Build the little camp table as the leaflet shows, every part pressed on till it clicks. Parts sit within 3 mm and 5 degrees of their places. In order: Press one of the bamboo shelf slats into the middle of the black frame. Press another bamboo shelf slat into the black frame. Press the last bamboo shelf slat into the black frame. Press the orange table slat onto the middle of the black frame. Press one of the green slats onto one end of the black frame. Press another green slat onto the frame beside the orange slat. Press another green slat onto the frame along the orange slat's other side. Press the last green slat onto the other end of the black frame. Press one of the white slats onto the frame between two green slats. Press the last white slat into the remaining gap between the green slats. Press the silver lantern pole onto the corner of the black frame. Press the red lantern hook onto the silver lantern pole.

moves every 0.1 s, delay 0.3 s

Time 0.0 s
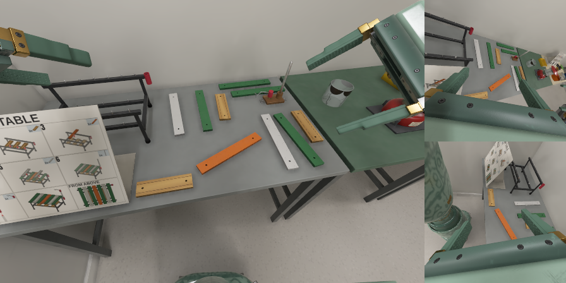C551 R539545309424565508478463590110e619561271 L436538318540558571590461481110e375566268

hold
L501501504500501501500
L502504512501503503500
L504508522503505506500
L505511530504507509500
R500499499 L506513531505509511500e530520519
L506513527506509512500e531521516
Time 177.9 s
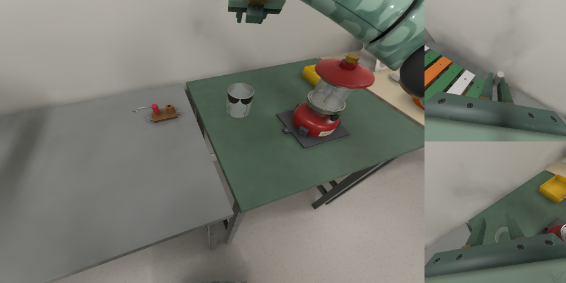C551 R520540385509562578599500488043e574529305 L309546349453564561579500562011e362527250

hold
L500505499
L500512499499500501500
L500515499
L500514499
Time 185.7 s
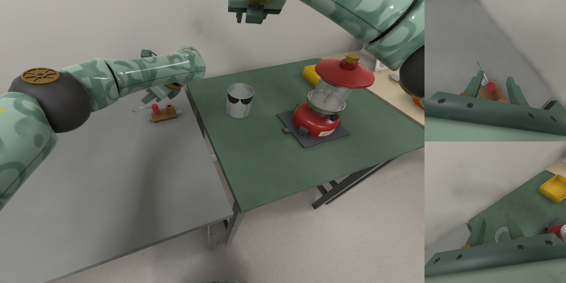C551 R520540385509562578599500488043e574529305 L443593374429565529538500593051e436542303

L499519499
L500515499
L501511499
L500507500
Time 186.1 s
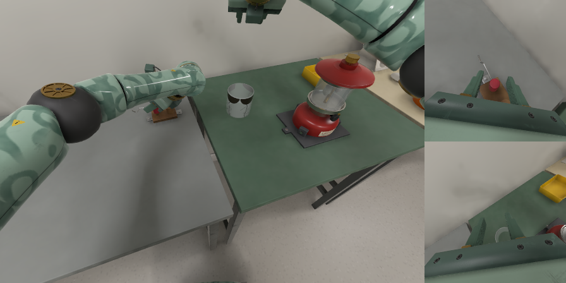C551 R520540385509562578599500488043e574529305 L442604373429564528537500593051e438549302

hold
L500500499
L500499499500500500460
L500499499500499500460
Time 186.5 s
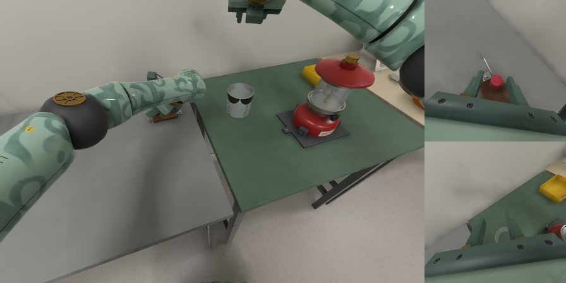C551 R520540385509562578599500488043e574529305 L442607373429564528537500593051e439551302

L500499499500500500464
L500499499
hold
hold
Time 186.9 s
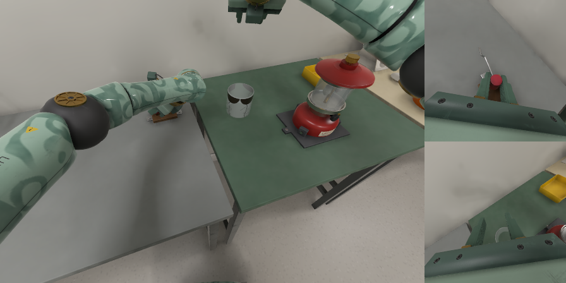C551 R520540385509562578599500488043e574529305 L442607373428564528536500593021e440551302

L500492499e500492501
L500484499
L501479499
L499480499500499500500
L493481497
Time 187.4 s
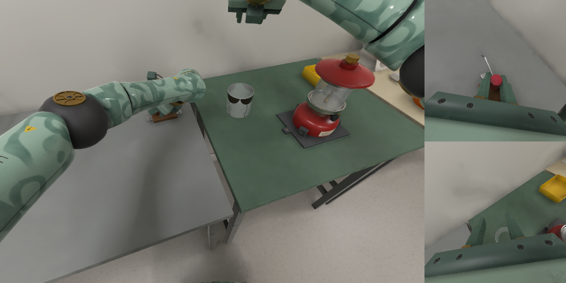C551 R520540385509562578599500488043e574529305 L442607373429564528537501593020e439550302

L483482495
L472479494
L463476492500499500500
L458474490
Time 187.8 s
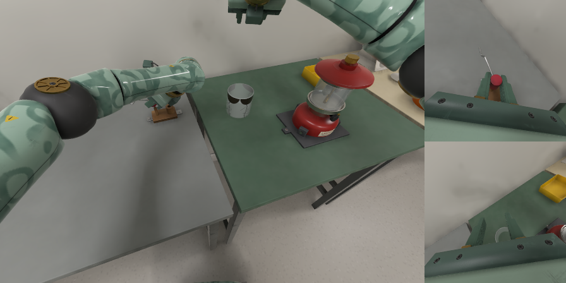C551 R520540385509562578599500488043e573529305 L440597373428564528537500593020e432543303

L456473488
L455472488
L454473488499498500500e462481485
L455473488
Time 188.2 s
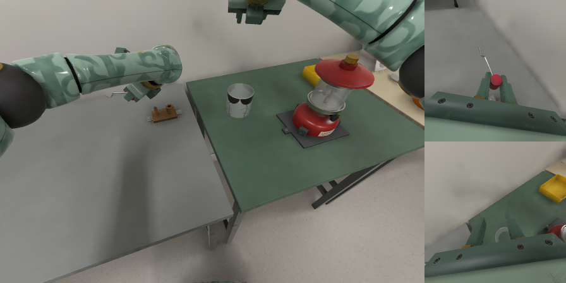C551 R520540385509562578599500489043e574529305 L426588370428564528536500593020e418537301

L455473488
L455473487
L456473487
L455473487501499501500
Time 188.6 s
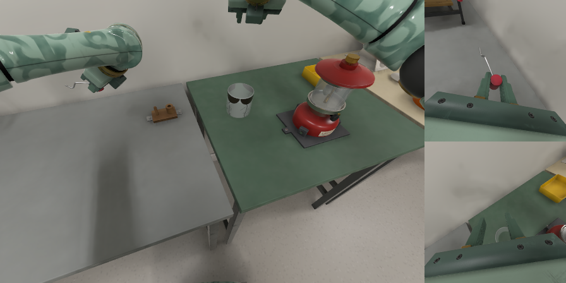C551 R520540385509562578599500489043e574529305 L406576365428564526535500594020e400529294

L456474487
L456474487500499500500
L456473487
L456473486500499500500
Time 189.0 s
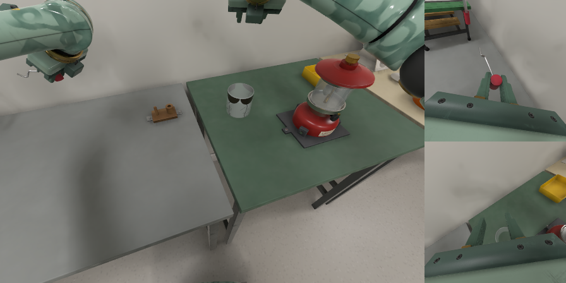C551 R520540385509562578599500489043e574529305 L383563359428564526534500594020e382525281

L456474486500499501500
L456474487500499501500e487496482
L455474487e488494481
L456474486501499500500
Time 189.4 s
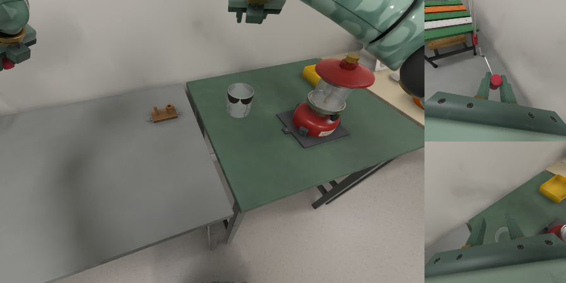C551 R520540385509562578599500489043e574529305 L366553354428564525533500594020e376524274

L456474486501498501500
L457475488
L460477489500499501500
L466481491500499500500
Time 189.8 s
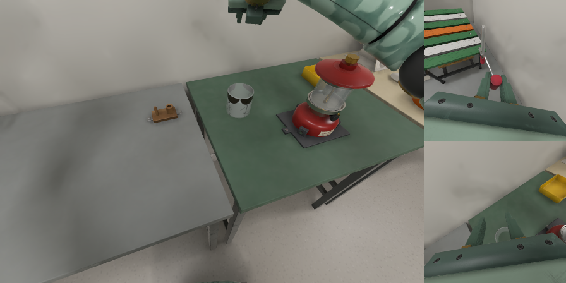C551 R520540385509562578599500488043e574529305 L346542349427564524532500595020e370522266

L471485493
L479492497
L486497499
L492500500500499501500
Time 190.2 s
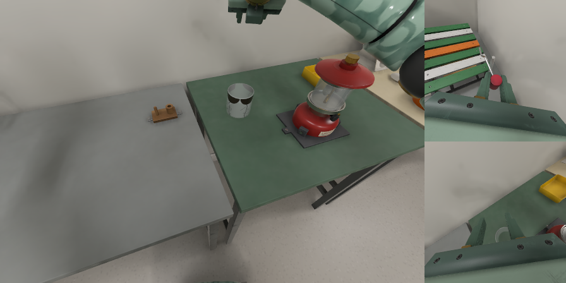C551 R520540385509562578599500488043e574529305 L328532344427564523530500595020e369521263

L495501501
L497501501
hold
hold
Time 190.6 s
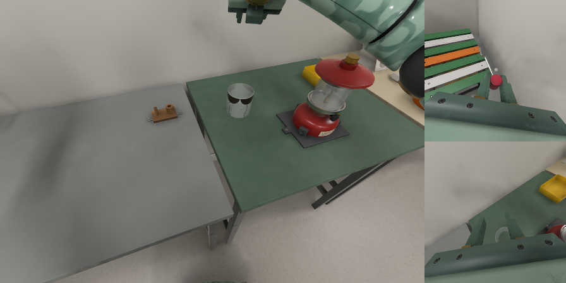C551 R520540385509562578599500488043e574529305 L320530344426564522529500596020e369520263

L501500499
hold
hold
L492499502
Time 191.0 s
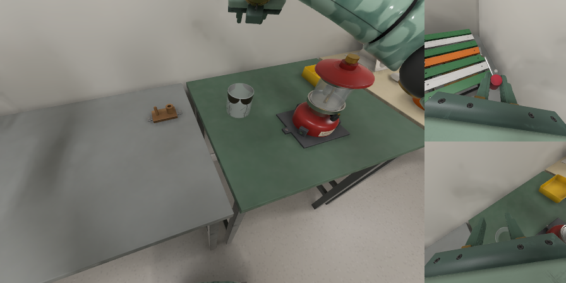C551 R520540385509562578599500488043e574529305 L320531344426563522529500596020e369520264

L484499505
L481500507501499500500
L481502507
L484504505
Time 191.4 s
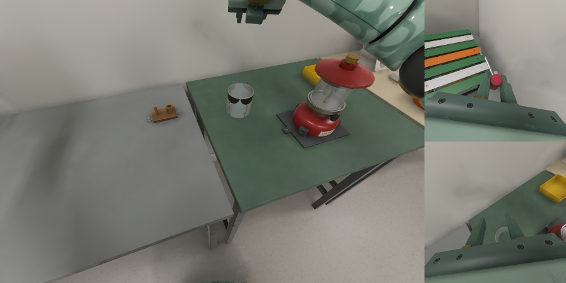C551 R520540385509562578599500488043e574529305 L316531345426564522529501596020e371520266

L488506503500500501500
L493508502
L498508501
L499507499
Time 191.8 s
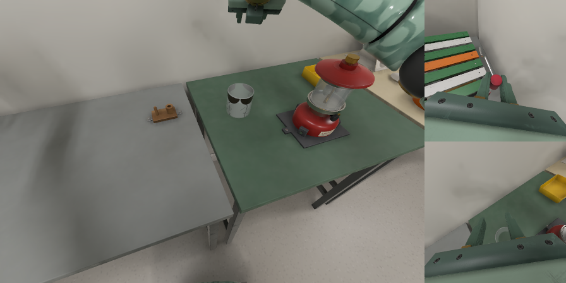C551 R520540385509562578599500488043e574529305 L309533348426563521528500596020e374520271

L500507499
L501507500
L500507499
L500507499
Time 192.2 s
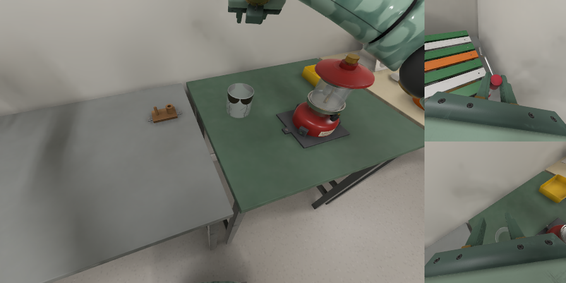C551 R520540385509562578599500488043e574529305 L308536348426563521528500596020e374521271

L500507500
L500504499
L500501499
hold
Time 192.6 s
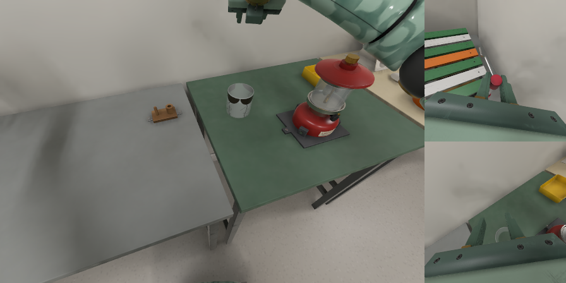C551 R520540385509562578599500488043e574529305 L308540348426563521528500596020e373523270

hold
L500505500
L500510500e498501498
L500512499
L500511499
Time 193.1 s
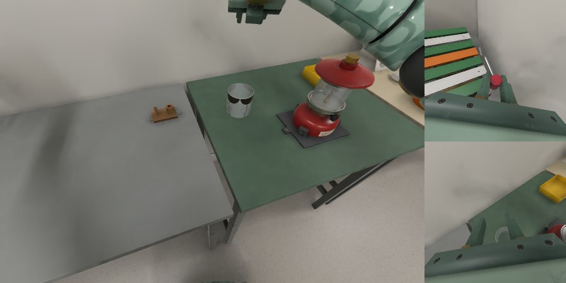C551 R520540385509562578599500488043e574529305 L308541348426563522528500596020e372524270

L500513500
L499516500
hold
hold
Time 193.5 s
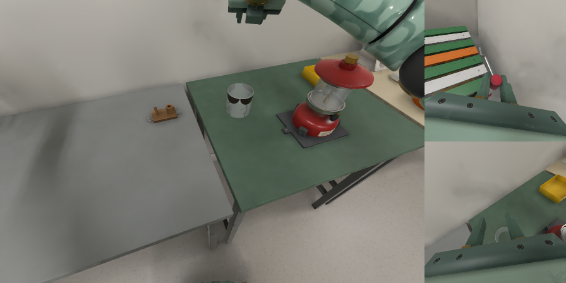C551 R520540385509562578599500488043e573529305 L308544349425562522528500596020e371525269

L497516500
hold
hold
L497510500
L497504500
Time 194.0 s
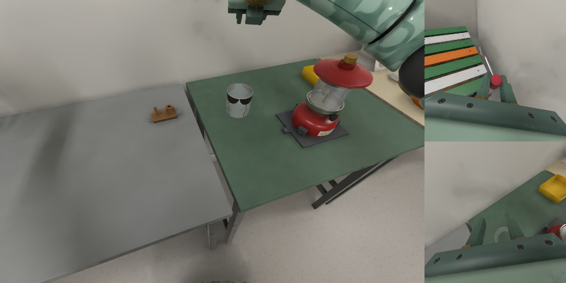C551 R520540385509562578599500488043e573529306 L308544349424561522528500596020e370525269

L499500500
L500497500
hold
hold
L501497498
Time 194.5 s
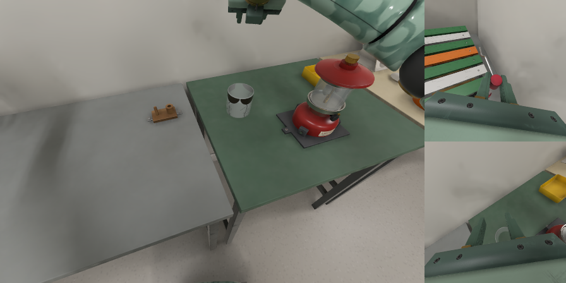C551 R520540385509562578599500488043e574529305 L308543348425562522528500596020e371524269

hold
hold
L501499499
L501500499500499500528
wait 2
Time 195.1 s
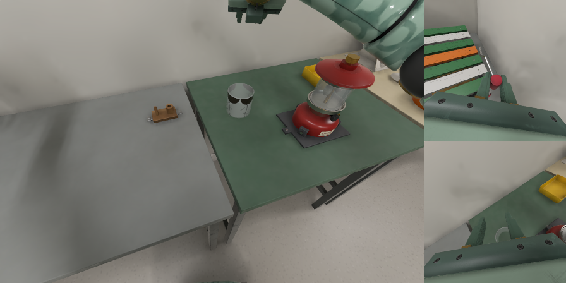C551 R520540385509562578599500488043e574529305 L308543348425563522528500596020e372524269

hold
hold
L501495499
L501489499
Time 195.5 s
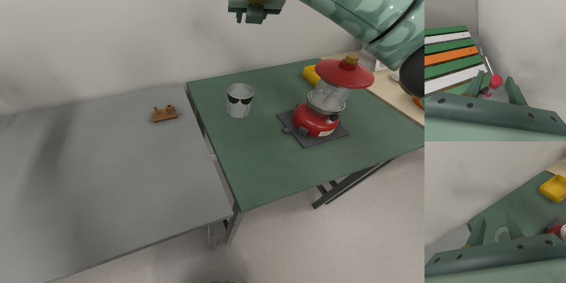C551 R520540385509562578599500488043e574529305 L308543348425563521527500596048e372524269

L500485499
L501483498500500500532
L507480493
L513478486
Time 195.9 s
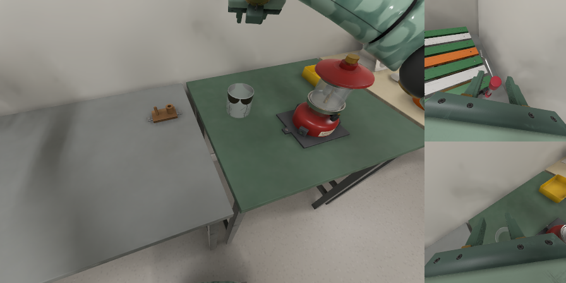C551 R520540385509562578599500488043e574529305 L308540348425563521527500596048e373523270

L521476478
L527476471
L529480468e485498470
L529484469
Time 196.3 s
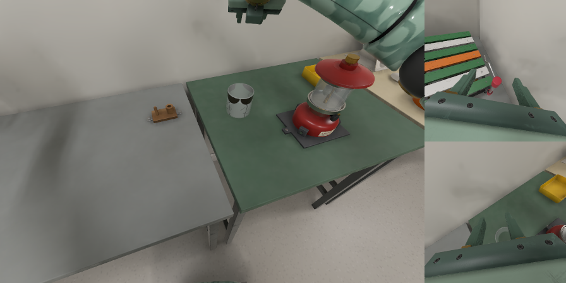C551 R520540385509562578599500488043e574529305 L312531344425563521527500596080e371521267

L526490473
L522495479
L516498486499500499500
L510499490
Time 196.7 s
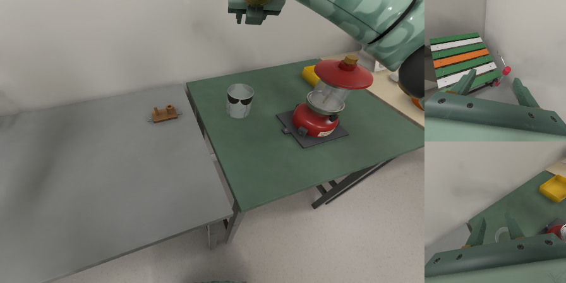C551 R520541385509562578599500488043e574529305 L325524331425562522528500596080e365521255

L505499494
hold
hold
hold
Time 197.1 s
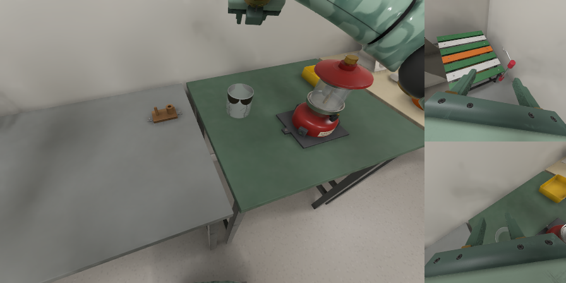C551 R520541385509562578599500488043e574529305 L331523326425563522528500596080e363522250

hold
hold
hold
hold
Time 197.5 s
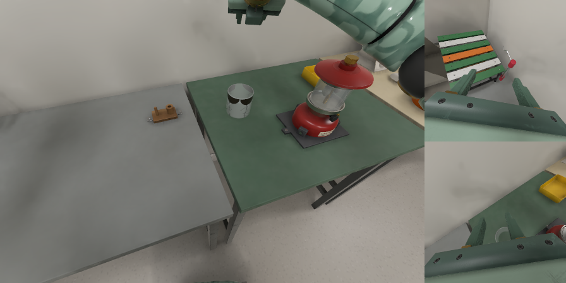C551 R520541385509562578599500488043e574529305 L331523325425563521528500596080e362522250

hold
hold
hold
hold
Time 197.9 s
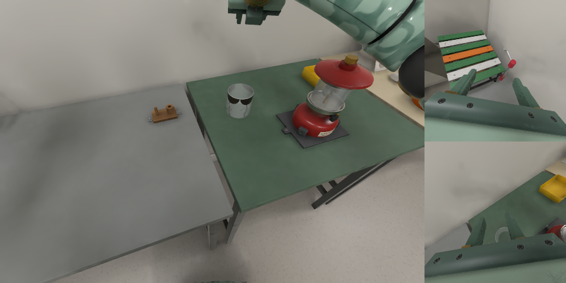C551 R520541385509562578599500488043e574529305 L331523326425563521528500596080e363522250

hold
hold
hold
hold
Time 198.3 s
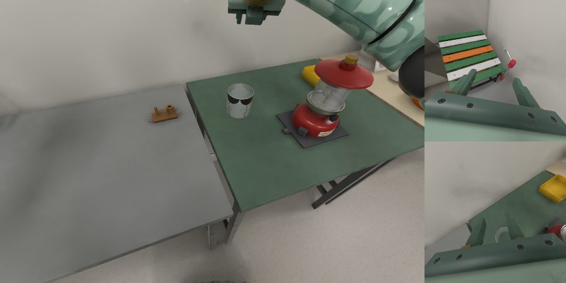C551 R520541385509562578599500488043e574529305 L331523326425563521528500596080e363522250

done
